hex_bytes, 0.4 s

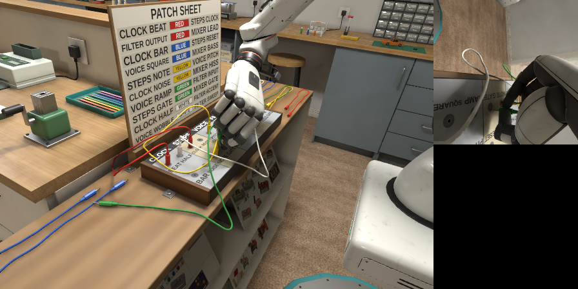R 27 357 614, -55 82 -15, 27 1 -96, 0, tips 24 53 155, 26 78 157, 9 64 90, -14 61 80, -31 59 73. Base. Camera 421, 3 51 86, 100 -6 0

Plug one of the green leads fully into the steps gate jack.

819803828805804814FF680180D7FE8047F37F4800800800800800800800800800800800800
